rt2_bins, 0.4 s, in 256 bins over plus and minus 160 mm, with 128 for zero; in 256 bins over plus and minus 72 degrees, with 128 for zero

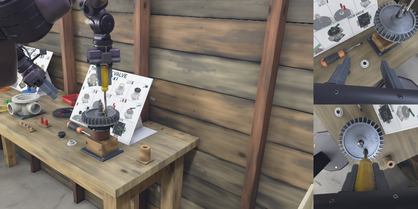R 489 -85 1096, 0 0 -100, 83 -55 1, 26. L 447 135 1025, 44 -47 -77, -73 -68 0, 57. Base. Camera -314 -747 1373, 83 45 -33, 49 -87 3

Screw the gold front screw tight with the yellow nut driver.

0 129 128 128 129 129 210 255 128 128 128 128 128 128 122 128 128 128
